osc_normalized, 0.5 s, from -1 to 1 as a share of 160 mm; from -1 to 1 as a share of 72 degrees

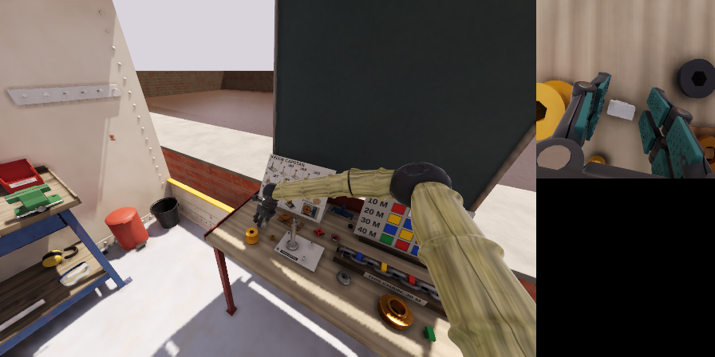R 794 227 880, 20 29 -94, 83 -56 1, 46. Base. Camera 137 23 1545, 83 21 -52, 25 -97 0

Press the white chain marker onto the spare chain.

[0.003, 0.010, -0.078, 0.000, 0.000, 0.000, 0.18, 0.000, 0.000, 0.000]
